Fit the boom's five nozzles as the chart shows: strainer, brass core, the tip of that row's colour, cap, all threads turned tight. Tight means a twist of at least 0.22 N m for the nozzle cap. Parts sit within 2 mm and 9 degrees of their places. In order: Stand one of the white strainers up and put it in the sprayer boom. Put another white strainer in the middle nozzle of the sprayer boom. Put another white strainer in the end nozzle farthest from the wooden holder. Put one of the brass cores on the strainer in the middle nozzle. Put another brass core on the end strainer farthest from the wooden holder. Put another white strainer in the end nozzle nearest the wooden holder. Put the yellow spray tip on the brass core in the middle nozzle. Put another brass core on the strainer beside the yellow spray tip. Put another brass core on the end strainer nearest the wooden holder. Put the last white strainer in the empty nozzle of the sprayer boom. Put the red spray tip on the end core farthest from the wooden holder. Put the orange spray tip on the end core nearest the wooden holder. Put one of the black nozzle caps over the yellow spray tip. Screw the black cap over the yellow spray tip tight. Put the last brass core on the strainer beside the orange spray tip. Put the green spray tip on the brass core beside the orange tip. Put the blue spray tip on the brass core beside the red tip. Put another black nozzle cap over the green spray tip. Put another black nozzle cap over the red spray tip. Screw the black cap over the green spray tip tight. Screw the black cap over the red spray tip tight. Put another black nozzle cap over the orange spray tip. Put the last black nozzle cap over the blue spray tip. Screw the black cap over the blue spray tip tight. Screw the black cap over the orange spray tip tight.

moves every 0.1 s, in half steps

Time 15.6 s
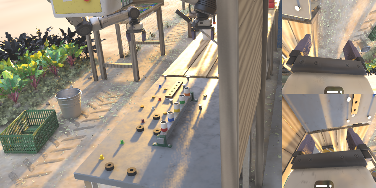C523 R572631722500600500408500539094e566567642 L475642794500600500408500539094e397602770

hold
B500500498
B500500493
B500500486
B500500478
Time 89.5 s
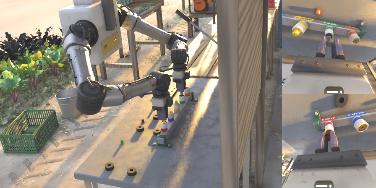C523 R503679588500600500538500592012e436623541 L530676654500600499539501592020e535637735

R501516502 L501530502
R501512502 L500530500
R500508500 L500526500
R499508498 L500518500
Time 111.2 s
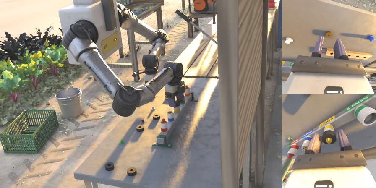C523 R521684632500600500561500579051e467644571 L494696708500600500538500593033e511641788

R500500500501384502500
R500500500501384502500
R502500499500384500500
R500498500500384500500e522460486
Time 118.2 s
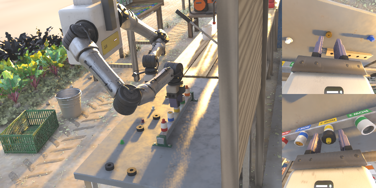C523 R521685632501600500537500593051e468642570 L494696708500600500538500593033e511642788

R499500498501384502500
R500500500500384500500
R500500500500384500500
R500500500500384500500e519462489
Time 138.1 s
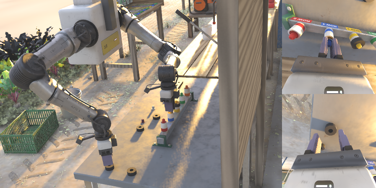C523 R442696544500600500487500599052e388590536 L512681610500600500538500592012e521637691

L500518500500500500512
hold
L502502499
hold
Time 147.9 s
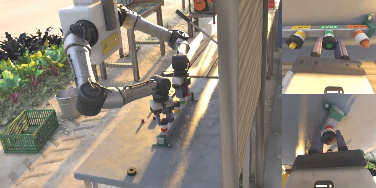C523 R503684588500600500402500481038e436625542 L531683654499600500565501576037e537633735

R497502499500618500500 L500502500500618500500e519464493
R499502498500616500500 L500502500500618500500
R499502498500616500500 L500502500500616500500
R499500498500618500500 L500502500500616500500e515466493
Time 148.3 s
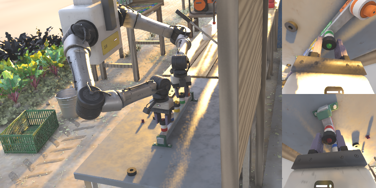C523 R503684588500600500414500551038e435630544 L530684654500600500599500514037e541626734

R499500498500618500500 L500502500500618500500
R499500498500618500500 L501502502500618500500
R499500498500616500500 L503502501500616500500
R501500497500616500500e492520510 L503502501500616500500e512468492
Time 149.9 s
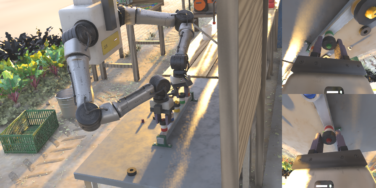C523 R503684588500600500587500451038e428653559 L530684654501600500401501484037e547604727

R498500496500502500500 L503500497501504502500
hold
hold
hold
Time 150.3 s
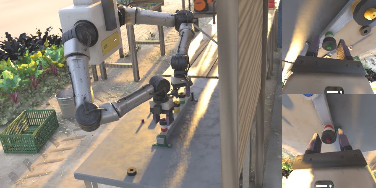C523 R503684588500600500587500450051e427653559 L531684654500600500401500486051e547604726

hold
hold
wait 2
R501500502 L499500503
hold
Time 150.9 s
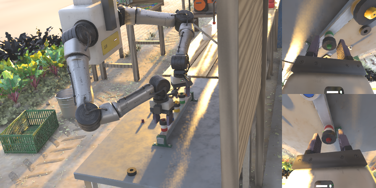C523 R503684588500600500587500451051e428653559 L530684654500600500401500486051e547604727

R501500502
hold
hold
R500500500500466500500 L500500500499464498500
R500500500500430500500 L500500500499428498500
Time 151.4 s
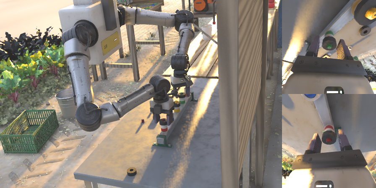C523 R503684588500600500591500458051e428652559 L531684654500600500403500477051e547605727

R499500498500402500500 L500500500500402500500e497516508
R500500500500390500500 L500502500500392500500
R500500500500384500500 L500500500500384500500
R500500500500384500500 L500502500500384500500
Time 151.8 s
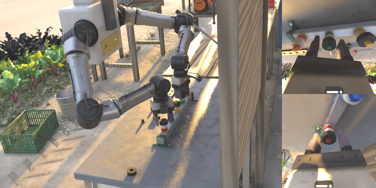C523 R503684588500600500595500531051e430645553 L531684654500600500444500417051e546609729

R500500500500384500500 L498500501500384500500
R500500500500384500500e511464475 L500500500500384500500e495522509
R500498500500384500500 L500500500500382500500
R500498500500384500500 L500500500500382500500
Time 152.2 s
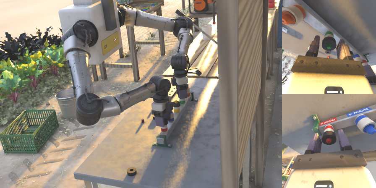C523 R503684588500600500541500591051e432638548 L531684654500600500524500403051e545615731

R500500500500384500500 L498500501500384500500
R500500500500382500500 L498502501502384499500
R500500500500384500500 L500502500502384499500e490528507
R499500498500384500500 L502500499500382500500
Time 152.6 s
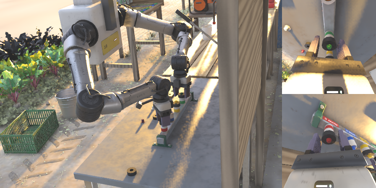C523 R503684588500600500460500592051e433633545 L530684654500600501588500452051e543621733

R500500500500382500500 L500500500500382500500
R500500500500382500500 L500500500500384500500e488528508
R500500500500384500500 L499500498499384498500
R500500500500384500500 L500500500500384500500
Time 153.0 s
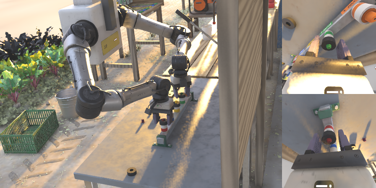C523 R503684588500600500409500542051e435628543 L531684654499600500597501523051e540627734

R500500500498384501500 L500500500500384500500
R500500500498382501500 L500500500500382500500e484530503
R500498500500384500500 L499500498502382499500
R502498499500386500500 L500500500500386500500
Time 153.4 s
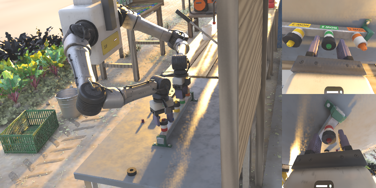C523 R503684588500600499412500452051e437625542 L531684654500600500538500592051e537634735

R500500500500394500500 L500502500500396500500
R500502500500410500475 L501502502500412500475
R500502500500446500500 L500502500500446500500
hold
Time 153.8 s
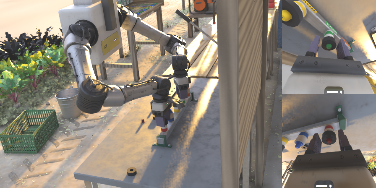C523 R503684588500600500457500410051e438622541 L531684654500600499479500598051e533640736

hold
hold
hold
hold
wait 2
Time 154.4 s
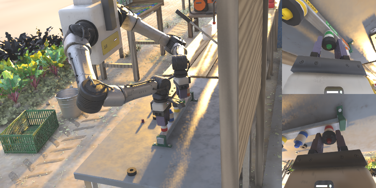C523 R503684588500600500457500410038e438622541 L531684654500600499478501597037e532640736

R500500500500534500500 L500502500500534500500e511484499
R500500500500570500500 L500502500500570500500
R500500500500598500500 L500500500500598500500
R500500500500610500500e495512504 L500500500500608500500
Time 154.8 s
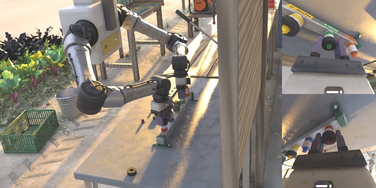C523 R503684588500600500424500435038e437624542 L531684654500600500519501598037e535636736

R500500500500616500500 L500500500500616500500
R500500500500616500500 L500500500500616500500
R500500500500616500500 L500500500500616500500e521462493
R500500500500618500500 L500500500500616500500
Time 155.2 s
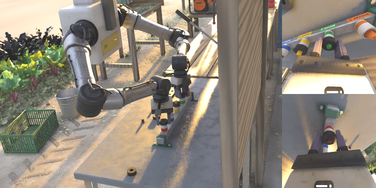C523 R503684588500600499400500501038e436627543 L530684654500600500579500561037e539629734

R500500500500618500500 L501500502500618500500
R500500500500616500500 L501500502500618500500
R500500500500616500500 L501500502500618500500
R500500500500618500500 L501500502500618500500e514464492
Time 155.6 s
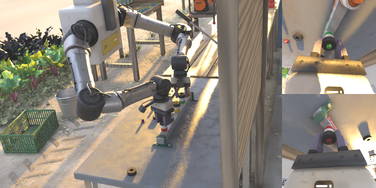C523 R503684588499600500433500575038e434632545 L530684654500600500598500482037e542623733

R500500500500618500500 L501500502500616500500
R501500502500616500500 L503500501500616500500
R500500500500616500500e492520510 L503500501500616500500
R500500500500618500500 L503500501500618500500
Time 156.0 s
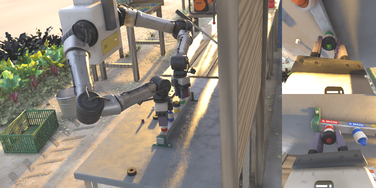C523 R503685588499600500521500598038e432637548 L530684654500600500544500410037e544616731

R500500500500618500500 L503500501500618500500
R500498500500616500500 L503498501500616500500
R500498500500616500500 L503498501500616500500e508468488
R500498500500616500500 L503498501500618500500
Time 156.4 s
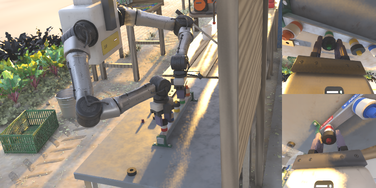C523 R503685588500600501587500550038e430643551 L530684654500600500463500407037e546611729

R500498500500618500500 L503498501500618500500
R500498500500616500500 L502498499500614500500
R500498500500606500500 L502498499500604500500
R500498500500588500513 L502498499500588500514
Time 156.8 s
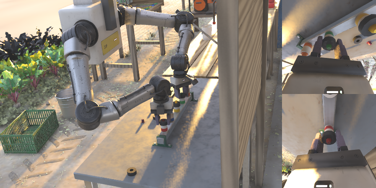C523 R503685588500600501598500481038e428650557 L530684654500600500411500454037e547606727

R500498500500554500500 L502498499500554500500
L502498499500522500500
hold
hold
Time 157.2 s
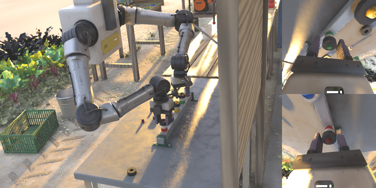C523 R503684588500600500587500450046e427653559 L531684654500600500401500486051e547605727

hold
hold
hold
R500500500500466500500e506484484 L500500500500466500500e499500498
R500500500500430500500 L500500500500430500500
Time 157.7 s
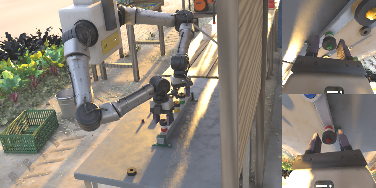C523 R503684588500600500588500452051e428652558 L531684654500600500401500484051e547605727

R502500499500402500500 L501500497500402500500
R500500500500390500500 L500500500500390500500
R500500500500384500500 L499500503500384500500
R500500500500384500500 L500500500502384499500
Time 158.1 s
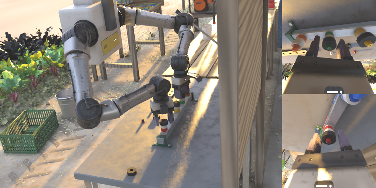C523 R503685588500600500595500531051e430645553 L531684654500600500444500417051e546609729

R500500500500384500500 L500500500502384499500e494522507
R500500500500384500500 L499500498500384500500
R500498500500384500500 L500500500500382500500
R500500500500384500500 L500502500500382500500
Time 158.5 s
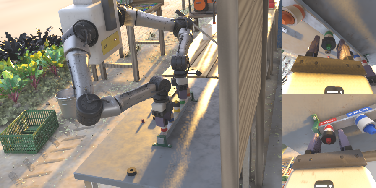C523 R503685588500600500541500591051e432639548 L531684654500600500524500403051e545615731

R500500500500382500500 L500500500500384500500e493524508
R500500500500382500500 L500500500500384500500
R500498500500384500500 L500500500500384500500
R500498500500384500500 L498502501502382499500
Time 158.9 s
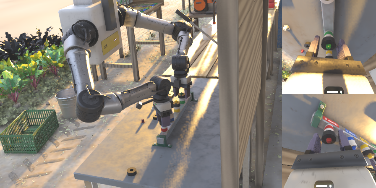C523 R503684588500600500460500592051e433633546 L531684654499600500588501452051e543620733

R500500500500384500500 L498500501502382499500
R500500500500384500500 L500500500500384500500e488528508
R500500500500384500500 L502500499499384498500
R500500500500382500500 L500500500500384500500
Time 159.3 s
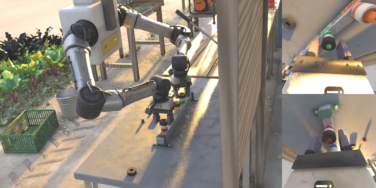C523 R503684588500600500405500532051e435629543 L531684654500600500594500533051e540627734

R500500500500382500500e513474490 L497500499500384500500
R499500498500386500500 L500500500500382500500
R502498499500396500500 L500500500500384500500e484530503
R500500500500412500475 L500500500500386500500
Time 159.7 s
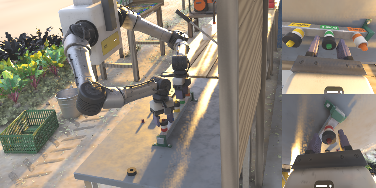C523 R503684588500600500407500462051e437624542 L531684654499600500548501588051e537634735

R501502502500446500500 L500500500502396499500
L500502500502412499475
R500502500500496500500 L500502500500446500500
L500502500
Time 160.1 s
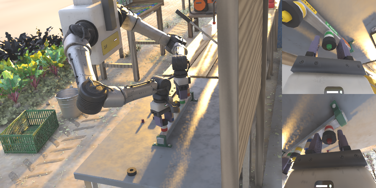C523 R503685588500600500425500434042e438623541 L530684654500600500479500598050e533640736

hold
L500502500500500500500
hold
hold
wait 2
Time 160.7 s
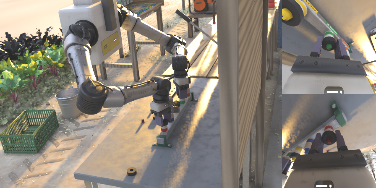C523 R503685588500600500425500434037e438623541 L530684654500600500477500597038e533640736

R500500500500536500500 L500502500500534500500
R500500500500572500500 L500502500500572500500e517474499
R502500499500598500500 L500502500500598500500
R500500500500608500500 L500502500500610500500
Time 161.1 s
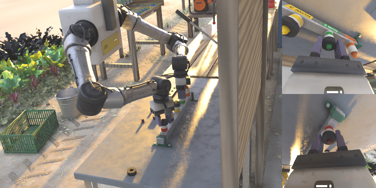C523 R503685588500600500404500471037e437625542 L530684654500600500519500598038e536636735

R500500500499616498500 L500502500500616500500
R500500500500618500500 L500500500498618501500e520462495
R500500500500618500500 L500500500498616501500
R500500500500616500500 L500500500500616500500
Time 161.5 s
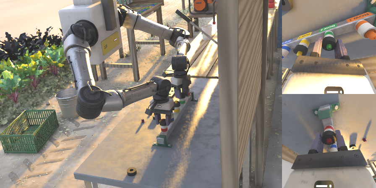C523 R503685588500600500414500551037e435630544 L530685654500600500585500553038e539628734

R500500500500616500500 L500500500500616500500
R500498500500616500500 L501500502500618500500e516464493
R500498500500618500500 L501500502500618500500
R500498500500618500500 L503500501500616500500
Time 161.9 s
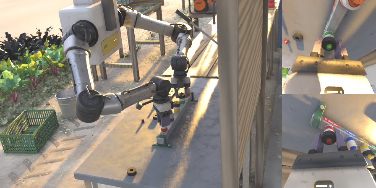C523 R503685588500600500480500598037e433635546 L530685654500600500596500472038e543622733

R500498500500618500500e492520512 L503500501500616500500
R500498500500616500500 L503500501500616500500
R500498500500616500500 L503500501500618500500
R501498502500616500500 L503500501500618500500
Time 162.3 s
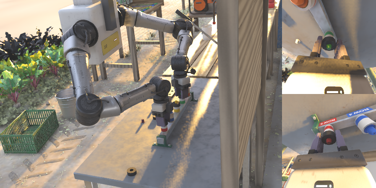C523 R503685588500600500559500581037e431640549 L530685654500600500544500410038e544616731

R501498502500618500500 L503500501502616499500e509468487
R501498502500618500500 L503500501502616499500
R501498502500616500500 L503500501500618500500
R501498502500614500500e494530525 L503498501500618500500
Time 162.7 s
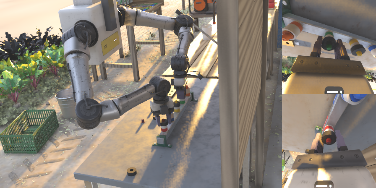C523 R503685588500600500599500511037e429647554 L530685654500600500463500407038e546610729

R501498502500606500500 L503498501500616500500
R501498502500588500514 L502498499500614500500
R501498502500554500500 L502498499500606500500e505470487
L502498499500590500513
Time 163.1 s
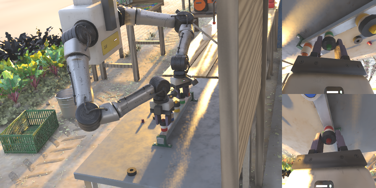C523 R503685588500600500587500451037e428652559 L530685654500600500407500462038e547605727

L502498499500554500500
hold
hold
L500500500500500500500
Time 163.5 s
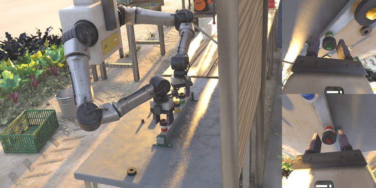C523 R503685588500600500587500450051e428652559 L531685654500600500401500485051e547604726

hold
hold
hold
R500500500500480500500 L500500500500480500500
R500500500500456500500 L500500500500456500500
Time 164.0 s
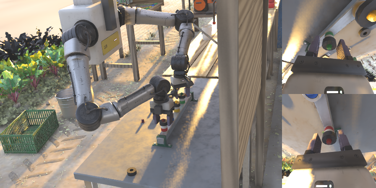C523 R503685589500600500591500459051e428652558 L530685654500600500403500476051e547604726

R499498498500424500500 L500500500500424500500
R499498498500400500500 L500500500500400500500
R500500500500386500500 L500500500500388500500
R500500500501384502500 L500500500500386500500
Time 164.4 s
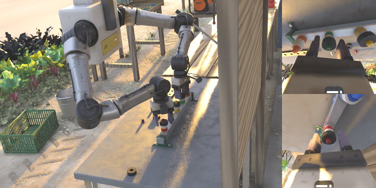C523 R503685588500600500596500528051e429646553 L530685654500600500441500419051e546608728

R500500500501386502500 L500500500502386499500e495520509
R502500499500386500500 L500500500502384499500
R500500500500386500500 L500500500499384498500
R500500500500384500500 L500500500499386498500
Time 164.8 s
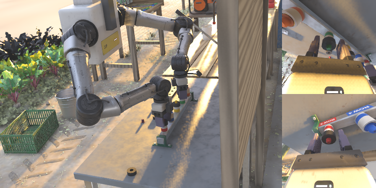C523 R503685588500600500545500589051e431640549 L531685654500600500520500402051e545613730

R500500500500384500500 L500500500500386500500e493524510
R499500498500384500500 L500500500500386500500
R500498500500384500500 L500500500500384500500
R500500500500386500500 L500500500500386500500
